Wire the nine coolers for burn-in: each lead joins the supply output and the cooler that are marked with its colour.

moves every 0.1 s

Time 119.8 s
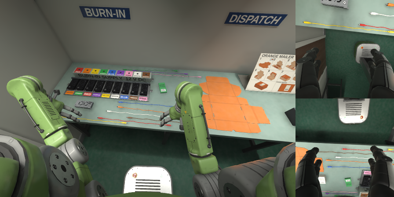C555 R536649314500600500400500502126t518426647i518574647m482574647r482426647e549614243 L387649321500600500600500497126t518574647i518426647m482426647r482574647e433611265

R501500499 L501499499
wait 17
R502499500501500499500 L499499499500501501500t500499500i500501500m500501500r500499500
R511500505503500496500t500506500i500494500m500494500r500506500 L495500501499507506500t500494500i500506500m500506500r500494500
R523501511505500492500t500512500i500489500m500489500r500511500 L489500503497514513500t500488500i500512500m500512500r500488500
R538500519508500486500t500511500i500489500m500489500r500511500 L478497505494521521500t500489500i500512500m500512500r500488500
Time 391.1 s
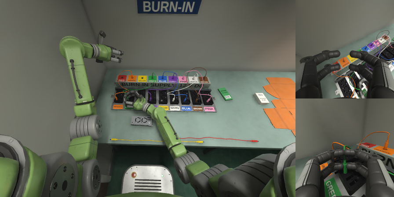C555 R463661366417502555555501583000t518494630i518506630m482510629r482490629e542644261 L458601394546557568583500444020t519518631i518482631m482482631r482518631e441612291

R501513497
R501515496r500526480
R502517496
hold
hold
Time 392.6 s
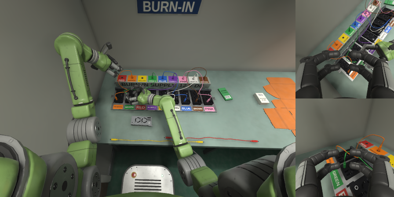C555 R474647361417533546548498588021t518481631i518518630m482519630r482481631e545640259 L458611374542580543559512420020t519518631i518482631m482482631r482518631e443607286

R556497488492493477500r500501500 L501513477493512511500
R558502487493493478500 L502514476494511511500
R559504485494492479500 L501516476494511511500
R559503485494492479500 L500519475494512511500
R558504485494492479500 L500522476494512511500
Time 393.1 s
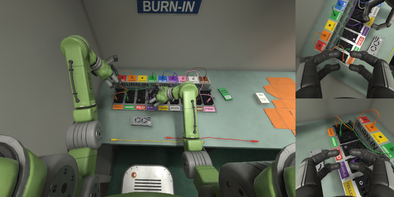C555 R505649353433568531535492593021t518482631i518518630m482518630r482482631e549636263 L457620360531591526537513408020t519518631i518482631m482482631r482518631e446605280

R558505485494492479500 L500525477494511511500
R558505486494493479500 L500528478494511511500
R558505486493493479500 L500530479494511511500
R558506485493493479500 L500531480494510510500
R558506485494492480500 L500532482495510509500
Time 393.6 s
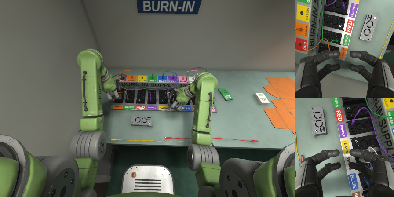C555 R538652345461591515520493598021t518482631i518518630m482518630r482482631e553628267 L457636348516598510515508402020t519518631i518482631m482482631r482518631e449609273

R558506485494492480500 L500533483495509508500
R558506485494492479500 L499534484495508508500e504514489
R559506484494493479500 L499534485496508508500
R557506484494493480500 L500533486497508507500
R536504489496495486500 L500521491498505505500
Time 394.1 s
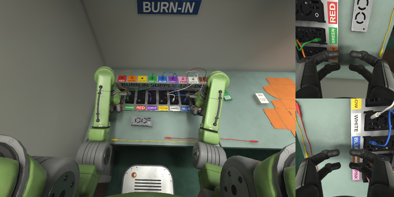C555 R568657338492600503507498600021t518482631i518518630m482518630r482482631e556623267 L456654341503600501500501400020t519518631i518482631m482482631r482518631e451620267

R513501496 L499507497
hold
hold
hold
hold
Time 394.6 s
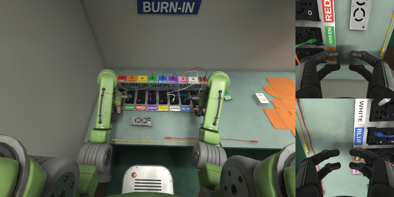C555 R574657336500600500503500600021t518482631i518518630m482518630r482482631e556623267 L456657339500600500497500400020t519518631i518482631m482482631r482518631e452621267

hold
R499500499
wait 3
B497500500
B487500500
B471501501
